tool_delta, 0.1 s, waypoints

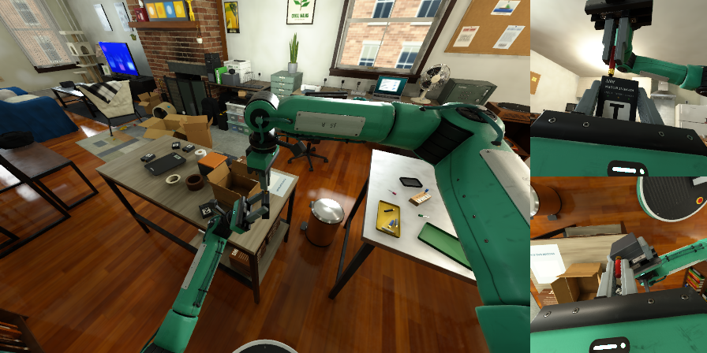R 0 347 378, 3 100 -1, -36 0 -93, 9. L -5 407 362, 74 -67 -1, -1 0 -100, 54. Base. Head 0 40. Camera 708, 0 65 76, 100 0 0

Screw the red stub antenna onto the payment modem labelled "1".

R500500500500500554498 L500500500500501500490 B500500500 E501500
